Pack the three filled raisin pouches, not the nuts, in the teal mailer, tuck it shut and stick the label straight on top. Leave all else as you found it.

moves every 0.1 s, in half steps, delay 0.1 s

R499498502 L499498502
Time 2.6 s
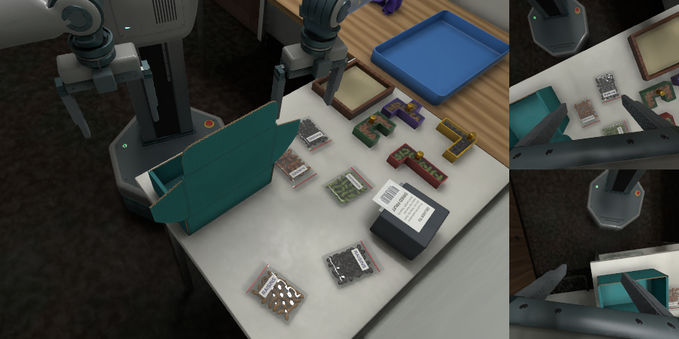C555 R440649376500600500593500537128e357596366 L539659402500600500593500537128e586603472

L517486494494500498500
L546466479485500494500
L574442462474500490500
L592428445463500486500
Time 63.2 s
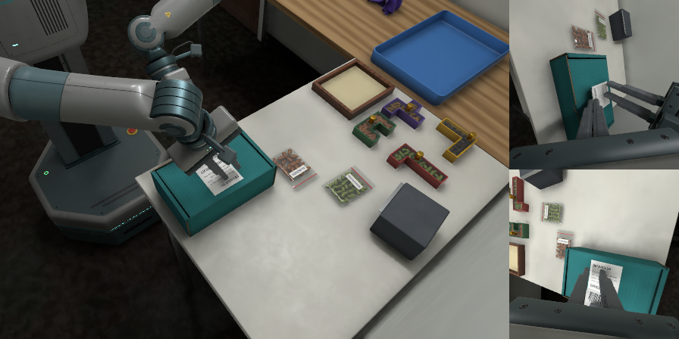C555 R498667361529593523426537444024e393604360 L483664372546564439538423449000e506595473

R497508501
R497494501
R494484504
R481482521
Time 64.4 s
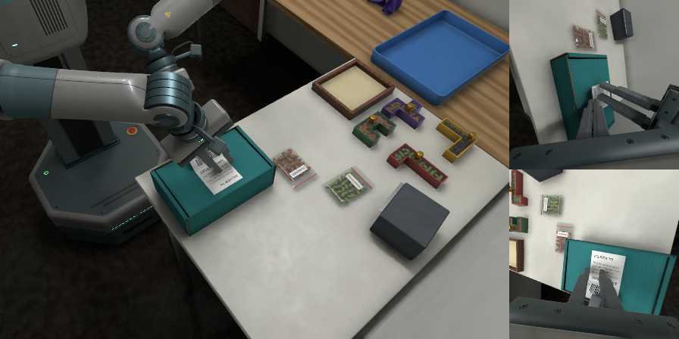C555 R494667366530593522426537444023e388601356 L483665372546565439539424449000e506595473

L498494499498500499513
hold
hold
hold
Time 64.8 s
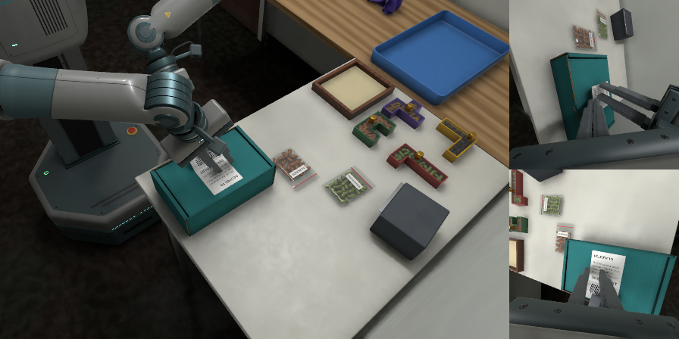C555 R494667366530593522426537444023e388601356 L483665372546565439539424449000e506595473

hold
hold
L494498504
L489492511
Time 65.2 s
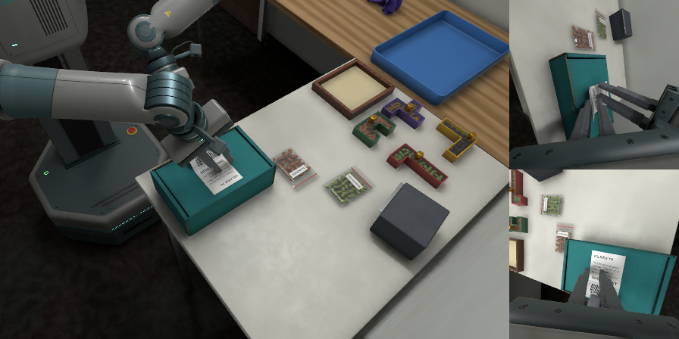C555 R494667366530593522426537444023e388601356 L483664372546564439539423449013e506595473

L481484523
L468466539
R497504501 L458452553e493462519
R497492501 L455446556
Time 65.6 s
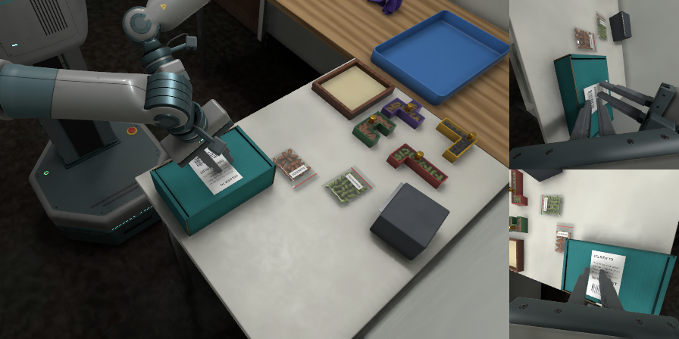C555 R494667366530593522426537444023e388601356 L478660378546564438539423449013e506591475

R493480506 L458450553503500499500
R477478527 L471466536
R459484551
R461506547
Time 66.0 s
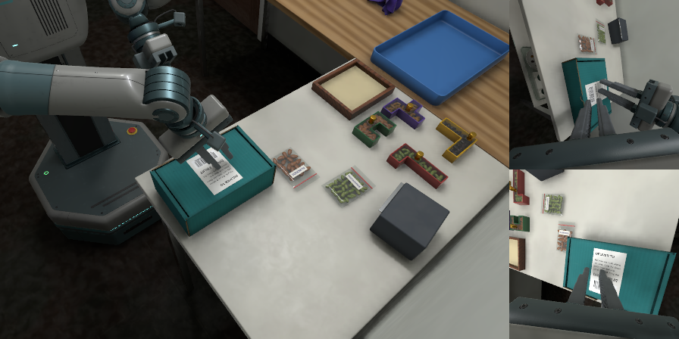C555 R491665370530593522426537444024e385597354 L473653385546564439538423449013e504585478

R474524529
R490526509
R497512501
R497482501
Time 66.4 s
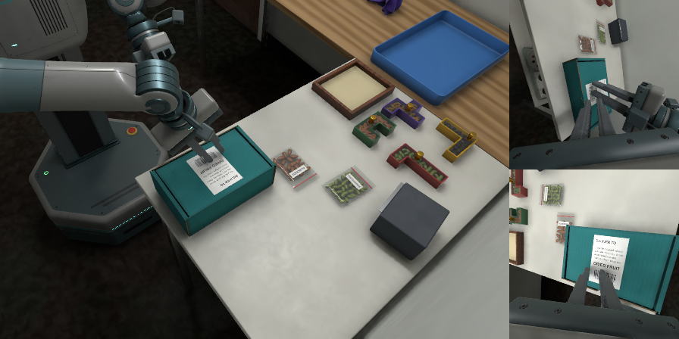C555 R488668374530593522426537444023e383597352 L473653385546564439538423448013e504585478

R497462501
R497460501
R497472501
hold
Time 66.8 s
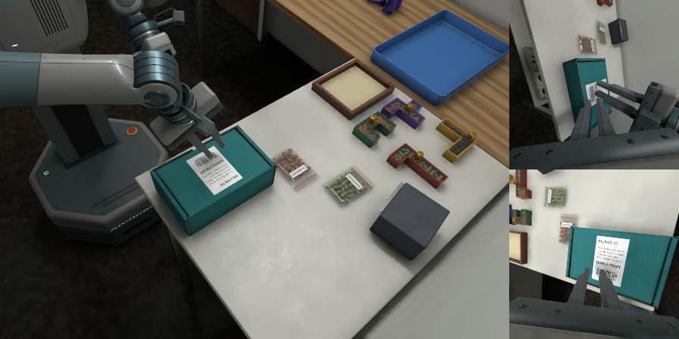C555 R488663374530593522426537444024e383595353 L473653385546564439539423448013e504585478

hold
hold
R475470482500500500536 L521474519500500500540
R451438466 L544450536500500500540
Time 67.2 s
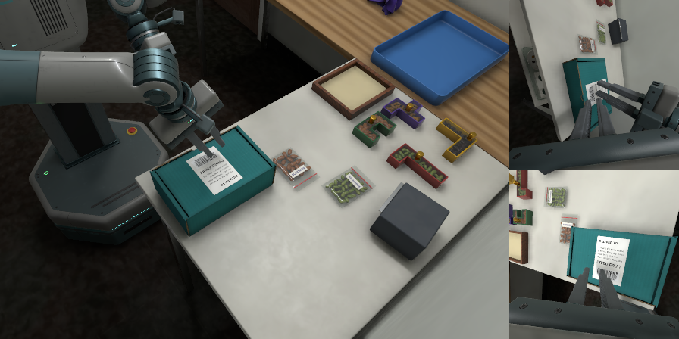C555 R488662373530593523426537444029e382594353 L474653385546565439539424448034e504585479

R431410450 L559432548498500499526
R427402451 L553436546
R429408451 L535458531
R436420454
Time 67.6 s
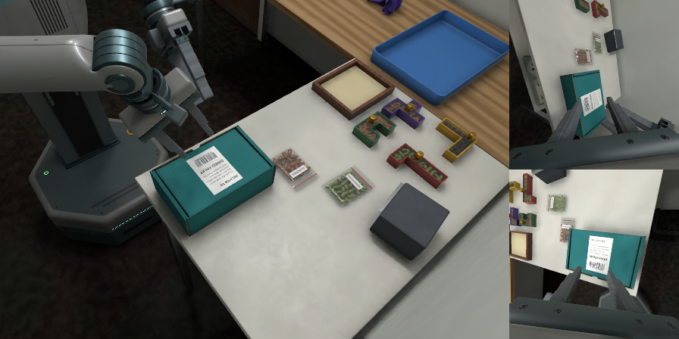C555 R476647365530593522426537444060e371586347 L483642393546564438538423449060e507584497

R456446468
hold
hold
hold
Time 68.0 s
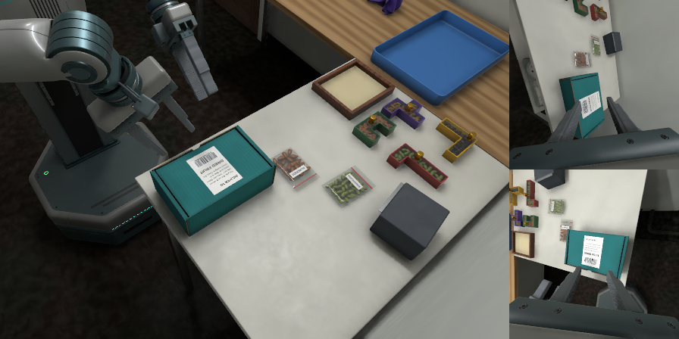C555 R471640361530593523426537444060e366583345 L484642393546564439538423449060e507584498

hold
L496496500
Le498494499
hold
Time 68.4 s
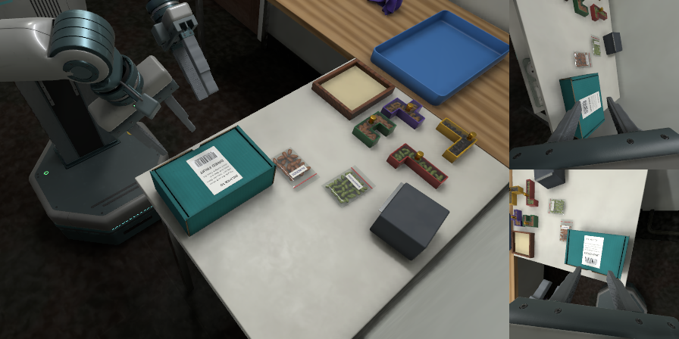C555 R471640361530593522426537444060e366583345 L484642393546564439538423449060e507583498

L497498501
hold
hold
hold
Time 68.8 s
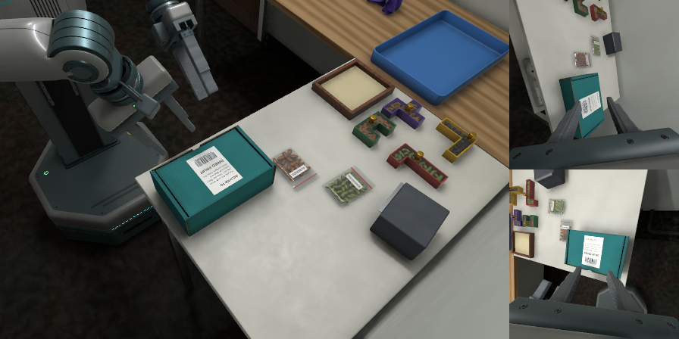C555 R471640361530593522426537444060e366583345 L484642393546564439538423449060e506583498

hold
hold
hold
hold
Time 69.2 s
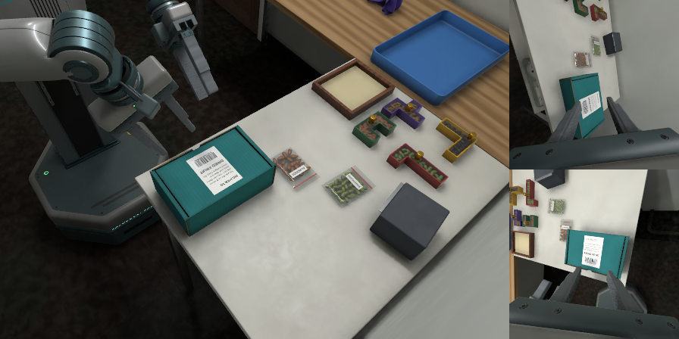C555 R471640361530593522426537444060e366583345 L484642393546564439538423449060e506583498

hold
hold
hold
hold
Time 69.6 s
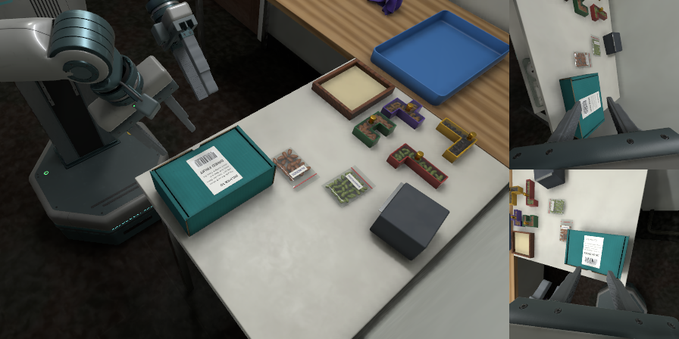C555 R471640361530593522426537444060e366583345 L484642393546564439538423449060e506583498

done
